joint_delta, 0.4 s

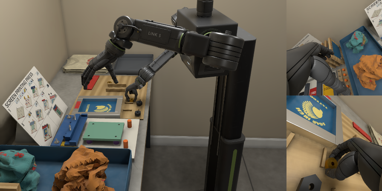R joints -32 52 -13 111 -5 -52 84, 310 -395 27, 0 0 -100, 82 -57 0, 22, tips 13 20 104, 20 55 105, 6 56 105, -8 34 51, -17 34 46. L joints 144 65 -128 115 87 -67 49, 501 285 492, 0 0 -100, -100 0 0, 81, tips 13 10 103, 18 -89 104, 3 -90 105, -11 -90 102, -24 -88 86. Torso joints 923. Base. Camera 530 1240 962, -15 -86 -48, -98 18 -2

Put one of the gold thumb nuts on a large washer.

R482596563598606428497485t501515496i499493498m500493498r500501497l500501497 L499500500500499501500500 B500500500
